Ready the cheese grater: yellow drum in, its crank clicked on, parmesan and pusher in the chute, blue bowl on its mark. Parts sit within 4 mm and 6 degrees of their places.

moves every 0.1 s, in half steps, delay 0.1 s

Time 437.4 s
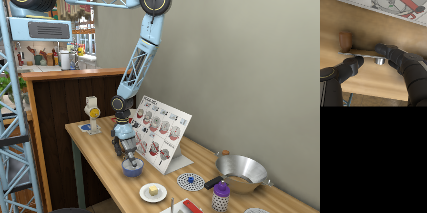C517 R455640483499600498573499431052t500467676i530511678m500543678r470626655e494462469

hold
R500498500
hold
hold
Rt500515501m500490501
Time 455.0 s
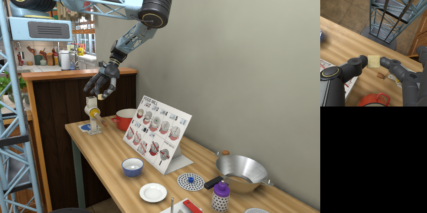C517 R419571532468585457417497555022t500476675i530596676m500522678r470608670e493470467

R442480587501534503500e500528551
R440490587502534501500e498536552
R442504581502530501500e495540554
R450518573502526501500e491544552
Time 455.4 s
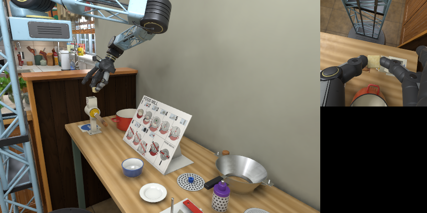C517 R406567550459585466433497574022t500476675i530596676m500522678r470608670e493476479

R460532558502518501500
R470540540502510501500
R485542522
R495534509502502501500e494524504
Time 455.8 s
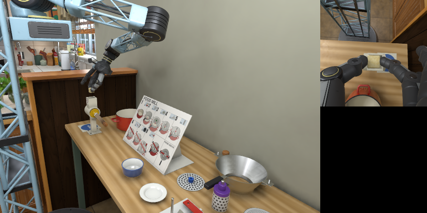C517 R396572563455585472443497582022t500476675i530596676m500522678r470608670e492484490

R499520502e495520496
Re498510495
hold
hold
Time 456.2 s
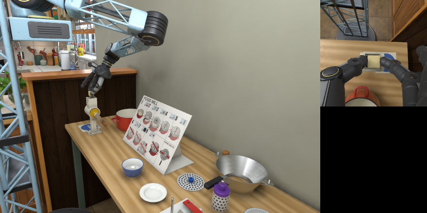C517 R396577564454585473444496583022t500476675i530596676m500522678r470608670e491488491

R502502501499500504500
R502506501497502508500
R502512501495502507500
R504516501495502507500
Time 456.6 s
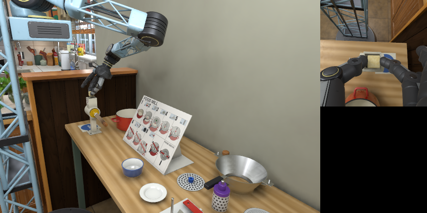C517 R396578564452583472445495583022t500476675i530596676m500522678r470608670e491489490

R502516501496500505500
R500514500
R500508500
hold
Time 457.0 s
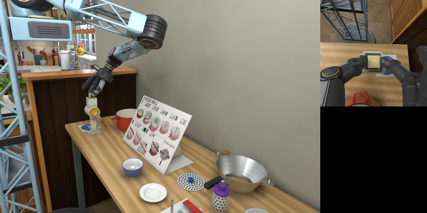C517 R396581565449581470445496583022t500476675i530596676m500522678r470608670e490491491

R500500500
hold
Rt500495500i500505497m500502500r500502499
Ri500506497
Rm500502499r500502499
Rt500495499i500506497m500502499
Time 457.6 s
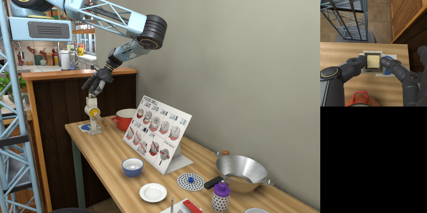C517 R396581565449581470445496583026t500473675i530599674m500523678r470609669e490491491

Rt500494500i500506497m500504500
Rt500493501i500506497m500505501r500502499
Rt500492501i500505497m500505501
Rt500493501i500505497m500505501r500502499
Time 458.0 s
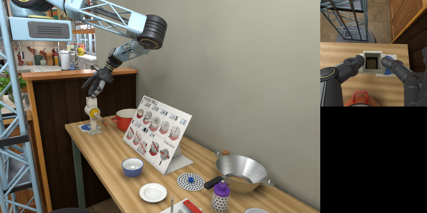C517 R396581565449581470445496583036t500467675i530606670m500526677r470611668e490491491

Rt500493500i500505496m500505500
Rt500494500i500505496m500504500
Rt500494500i500505496m500504500r500502498
Ri500505496m500505501
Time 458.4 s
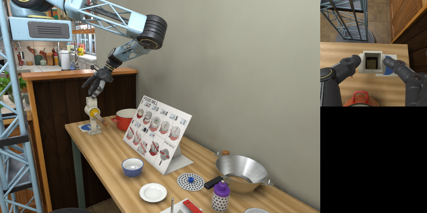C517 R396581565449581470445496583049t500460676i530612666m500532678r470612667e490491491

Ri500505496r500502498
R503498497501500498500t500502500i500507495m500504500r500512490
R524492481499498485500t500501500m500505500e509468499
R544484461498494471500i500504497e516434502
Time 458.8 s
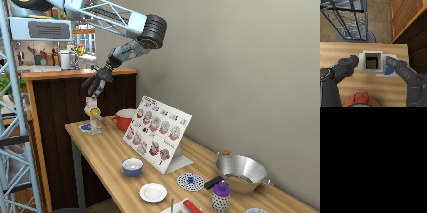C517 R396581564449581470445496583057t500457676i530618661m500537679r470616664e490491491

R553478455496492464500i500504497e516424510
R550478457496492464500e511426517
R544480463496492464500e509424529
R540480466495492462500e506434536
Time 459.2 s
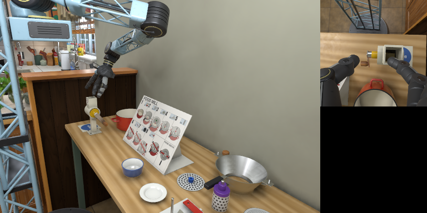C517 R407578556471590467442511581060t500457676i530625657m500540678r470624657e493476491

R535482468495492462500
R528486470494490464500
R522486474496490464500
R518488481496492464500e489470575
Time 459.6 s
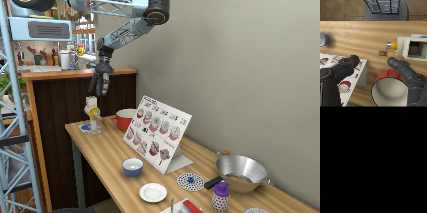C517 R416574548501593463443531576060t500457676i530625657m500541678r470624657e493461504

R511488487494492464500e480482589
R503492491495492466500e478492594
R501510498498494478500e483508564
R498532499e491528529
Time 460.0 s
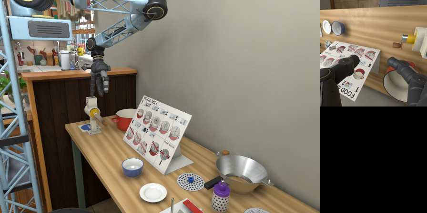C517 R419572545524589461448545573060t500457676i530625657m500541678r470624657e490458517

R501540498e496530511
R501542498e497526508
R497532501e499522504
R497518501
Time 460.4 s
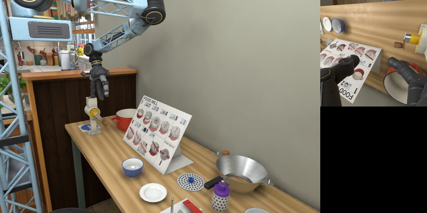C517 R419579545528588461449548572060t500457676i530625657m500541678r470624657e489464521

R500508500
hold
hold
Ri500499501
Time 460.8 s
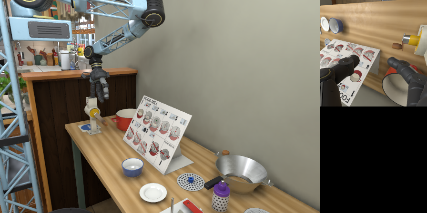C517 R419582545527588461449547572060t500457676i530625656m500541678r470624657e489466521

hold
R494500498i500499501
R491500497
R487500495
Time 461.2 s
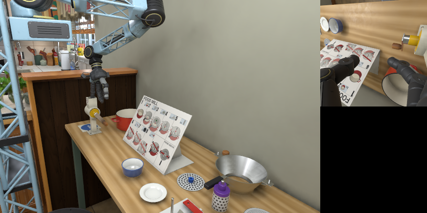C517 R418582545527588462449547572060t500457676i530625657m500541678r470624657e489466522

R487500495i500500499
Ri500501499
R498498499i500501499
R500488500i500500499
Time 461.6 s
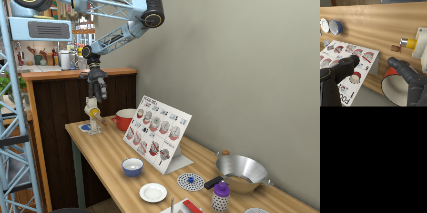C517 R416582544527588462449547572060t500457676i530624657m500541678r470624657e488466523

R501480498e501492496
R501484498
Ri500500501
Ri500501500
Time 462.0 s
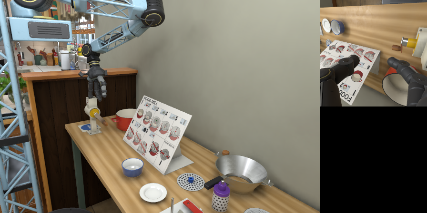C517 R416579544528588461449547572060t500457676i530624657m500541678r470624657e488465522

hold
R500496500
R500478500
R502456501e502468494
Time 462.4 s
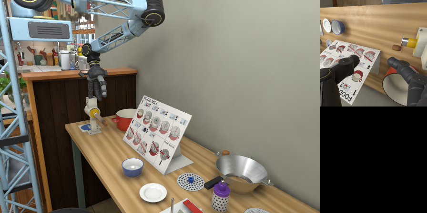C517 R416578544528588461449548572060t500457676i530625657m500541678r470624657e488465523

R512434502e507450481
R529424498e512430462
R560432492e516422433
R590448488e515422412
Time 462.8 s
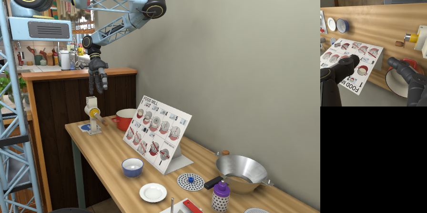C517 R419566544528588461449547572060t500457676i530625657m500541678r470624657e490454518

R605466486e513434400
R610478485e507442405
R609484481e501448411
R610488479e498456414
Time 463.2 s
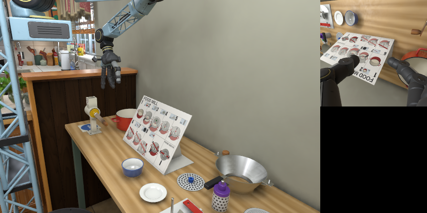C517 R440557541527588461449547572060t500457676i530625657m500541678r470624657e493439497

R609490476e494462419
R609492476e493466425
R608498474503498499500e491472426
R608500472503496499500e490476428
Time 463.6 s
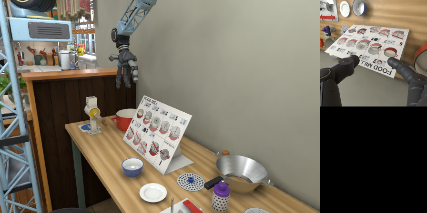C517 R464555537527588461449547572060t500457676i530625657m500541678r470624657e492430479

R607502471506492502500e487480420
R607502469509488503500e483484419
R606504467511486504500e481486414
R605506464511486504500e480490416
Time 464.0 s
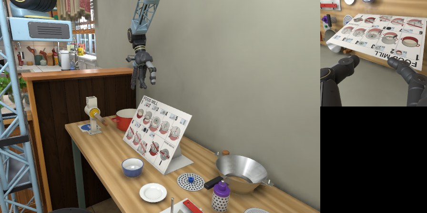C517 R487556530527590466444544571060t500457676i530625657m500541678r470624657e489426462

R605510464511486504500e480498422
R604514462513486505500e479504428
R603516459513486505500e481512431
R601518456513486505500e482518438
